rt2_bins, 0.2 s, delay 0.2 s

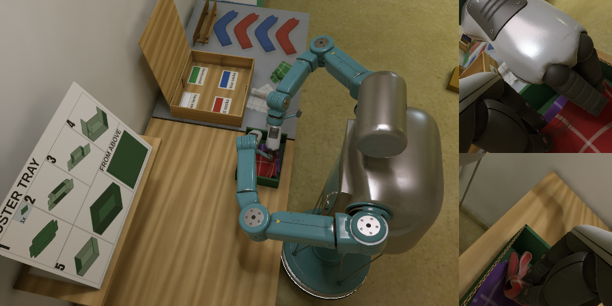R 376 -118 85, 0 0 -100, -2 100 0, 0, tips 15 36 125, 21 49 125, 8 50 126. L 449 -119 84, 0 -3 -100, -1 100 -3, 0, tips 15 -36 124, 22 -50 126, 4 -51 125. Base. Camera 360 612 1256, 13 -50 -85, -97 -25 0

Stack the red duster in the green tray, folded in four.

0 128 123 122 128 128 128 255 128 128 128 128 128 128 128 128 128 127 122 122 128 128 128 255 128 128 128 128 128 128 128 128 128 128 128 128
